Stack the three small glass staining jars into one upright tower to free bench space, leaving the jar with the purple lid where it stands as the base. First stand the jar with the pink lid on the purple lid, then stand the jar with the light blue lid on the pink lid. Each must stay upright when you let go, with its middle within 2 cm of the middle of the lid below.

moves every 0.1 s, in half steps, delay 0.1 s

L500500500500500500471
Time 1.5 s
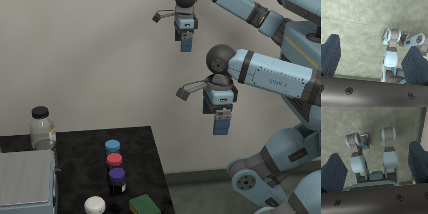C532 R521668636500600500483500599094e546636732 L536666501500600500483500599094e631634471

L493506507500500502500
L481516515499500506500
L463530529499500508500
L447542542498500512500
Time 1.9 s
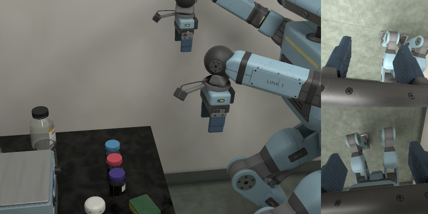C532 R521668636500600500483500599094e546636732 L533668503497600500483500599065e630634471

L437552551498500514500
L433554554498500516500e450498525
L433554556498500516500e447494530
L432554558498498516500
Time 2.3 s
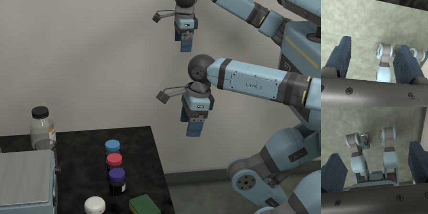C532 R521668636500600500483500599094e546636732 L519680514487599498483500599065e619635476

L432558558498498516500
L431558556498500516500
L431556556498500516500e442510537
L433554556498500516500e441510541
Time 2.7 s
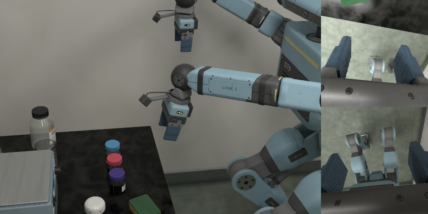C532 R521668636500600500483500599094e546636732 L504692527476597495482500598065e606636483

L435556557498500516500e441514543
L433560554498500516500e440520545
L435562553498500516500e442524546
L437566551498500516500e446526546
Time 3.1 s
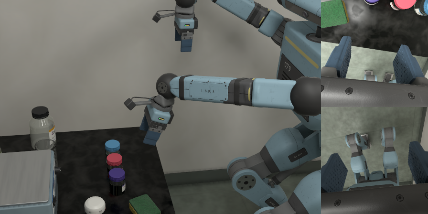C532 R521668636500600500483500599094e546636732 L489705539465593493482500598065e592639493

L444568546498500516500e450530545
L451570541498500516500e455532542
L461560530498500516500e465536527
L475544518498500512500e481540507
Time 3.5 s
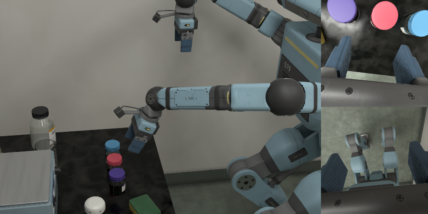C532 R521668636500600500483500599094e546636732 L477720549455589491482500598065e580646503

L489524506e492532497
L498510502
L500502500500500502500
hold
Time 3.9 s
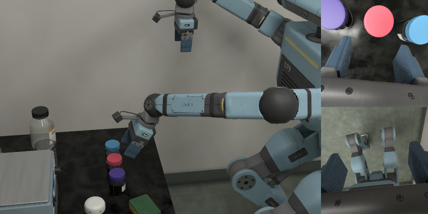C532 R521668636500600500483500599094e546636732 L475725550451587491482500598065e577652504

hold
L494504499
L482514499
L471524502
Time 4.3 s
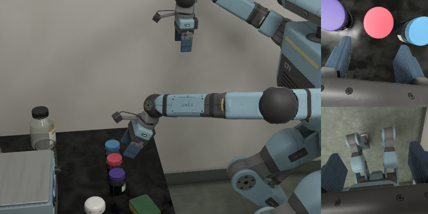C532 R521668636500600500483500599094e546636732 L474726550451587491482500598065e577653504

L465532501
L464536498
L466538497
L470540497e480532523
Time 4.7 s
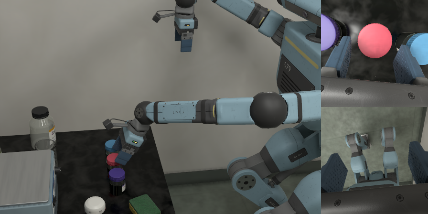C532 R521668636500600500483500599094e546636732 L466733550451587491482500598065e572659508

L474544496e480532523
L478540499e485530520
L482530497e490524515
L488518498e495514509
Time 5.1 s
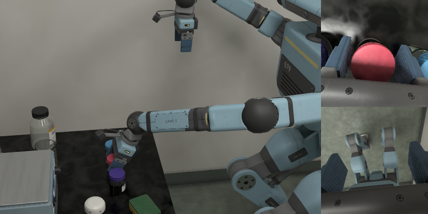C532 R521668636500600500483500599094e546636732 L461742549451587491482500598065e568666513

L496506499
hold
hold
L500500500500500500460
L500500500500500500460
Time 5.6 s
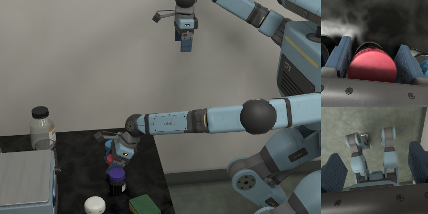C532 R521668636500600500483500599094e546636732 L460744549451587491482500598065e568668514

L500500500500500500460
L500500500500500500460
L500500500500500500490
L500490500500500500490
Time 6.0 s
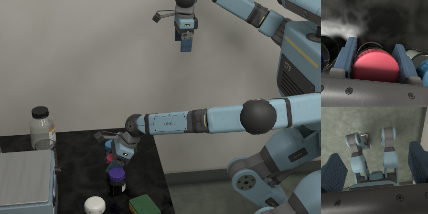C532 R521668636500600500483500599094e546636732 L460744549451587491482500598051e568668514

L500476500500500500490
L500454498
L501434494
L502424490e512460490
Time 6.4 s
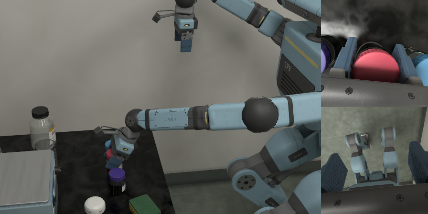C532 R521668636500600500483500599094e546636732 L460737549451587491482500598051e568666513

L504426486e514458488
L505432470e520466479
L507444453e523476469
L511466441e526486464
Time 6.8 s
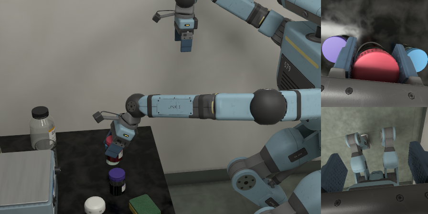C532 R521668636500600500483500599094e546636732 L461721543451587491482500598051e572658510

L512488435e524498461
L511506443e519504469
L506514462
L503512480
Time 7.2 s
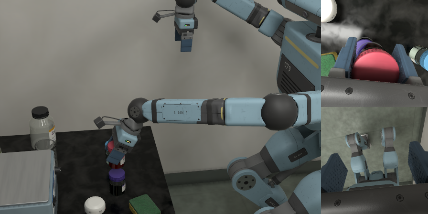C532 R521668636500600500483500599094e546636732 L463719531451587491482500598051e577656502

hold
hold
L500500500
L500508500
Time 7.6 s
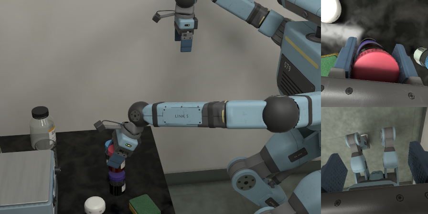C532 R521668636500600500483500599094e546636732 L463721529451587491482500598051e578657501

L500516500
L500516500
L500510500
hold
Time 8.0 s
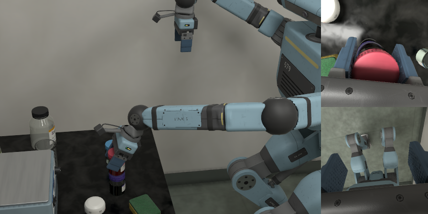C532 R521668636500600500483500599094e546636732 L463724529451587491482500598051e577659501

hold
L500500500500500500540
L500500500500500500540
L500500500500500500540
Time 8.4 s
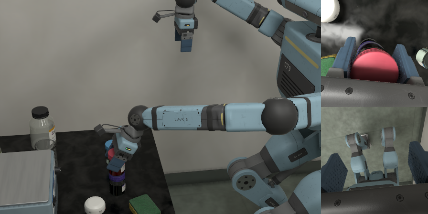C532 R521668636500600500483500599094e546636732 L463724529451587491482500598065e577659501

hold
hold
hold
hold
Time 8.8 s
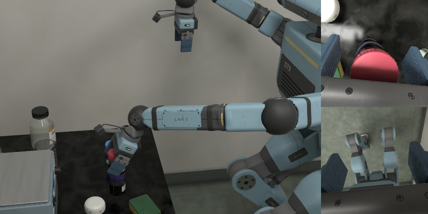C532 R521668636500600500483500599094e546636732 L463724529451587491482500598093e577659501

hold
L516498504
L533494507
L553490510e531472470
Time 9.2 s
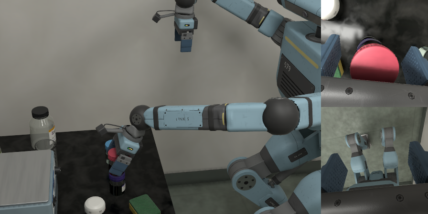C532 R521668636500600500483500599094e546636732 L466724530451587491482500598093e578659500

L566488520e535466469
L558492543e521472485
L538498567e501478508
L507508582e474494534
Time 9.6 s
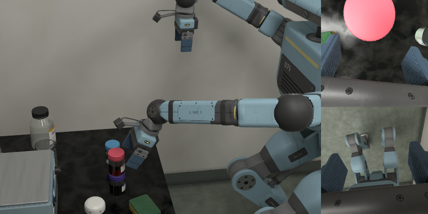C532 R521668636500600500483500599094e546636732 L478722537450586491482500598093e584652495

L482514586e457504554
L470516586e452510563
L469514584e455508566
L472512579
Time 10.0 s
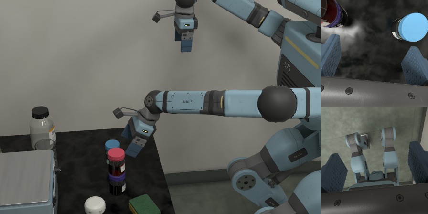C532 R521668636500600500483500599094e546636732 L474725556451587491482500598093e576652505

L473512571
L480510552
L487506532
L495502517
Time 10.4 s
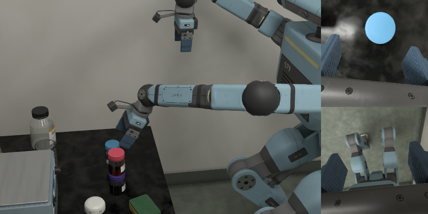C532 R521668636500600500483500599094e546636732 L469727570451587491482500598093e569655517

hold
hold
hold
hold
L488510498
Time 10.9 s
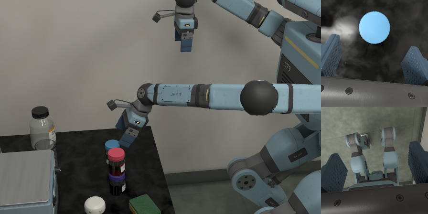C532 R521668636500600500483500599094e546636732 L468727571451587491482500598093e568656519

L478522497
L470536495e487526520
L465546492e484532526
L465550492
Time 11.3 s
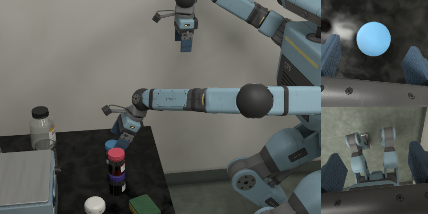C532 R521668636500600500483500599094e546636732 L463733570451587491482500598093e566660522

L468550495
L475540494
L484528498
L492514499
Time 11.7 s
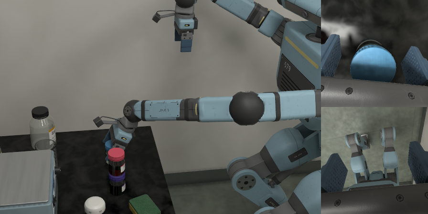C532 R521668636500600500483500599094e546636732 L457743569451587491482500598093e562669527

hold
hold
L502500500500500500460
L500500500500500500460
L500500500500500500460
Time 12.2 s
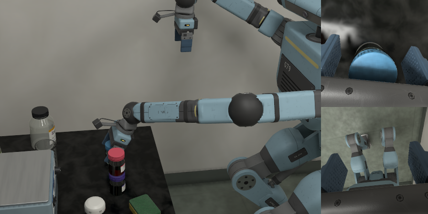C532 R521668636500600500483500599094e546636732 L456744569451587491482500598093e562671528

L500500500500500500460
L500500500500498500460
L500500500500498500490
L500496500500500500490
